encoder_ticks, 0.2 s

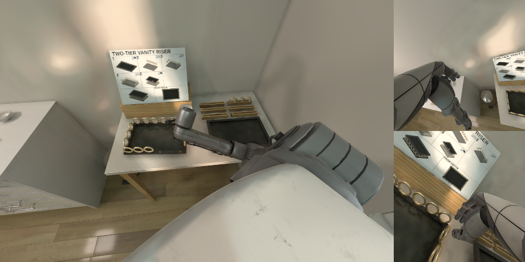R joints 11 29 -28 109 -15 -86 68, 597 -335 1006, 17 -14 -98, 81 -55 21, 24, tips 15 31 134, 25 70 135, 7 70 135, -11 71 131. L joints 126 50 -71 72 93 -98 51, 667 132 1705, 0 0 -100, -100 0 0, 104, tips 9 10 133, 25 -112 135, 7 -113 135, -11 -113 131. Torso joints 931. Base. Head -38 52. Camera 115 -47 1622, 48 -37 -79, -61 -79 0
2176,2378,1724,3294,1874,1068,2819,24,15,31,134,25,70,135,7,70,135,-11,71,131,3483,2614,1241,2865,3109,935,2624,104,9,10,133,25,-112,135,7,-113,135,-11,-113,131,931,0,0,2048,1620,2644

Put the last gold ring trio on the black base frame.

2143,2436,1775,3298,1928,1123,2805,24,15,31,134,25,70,135,7,70,135,-11,72,132,3483,2614,1241,2865,3109,935,2625,104,9,10,133,25,-112,135,6,-113,135,-11,-113,131,932,0,0,2048,1620,2644
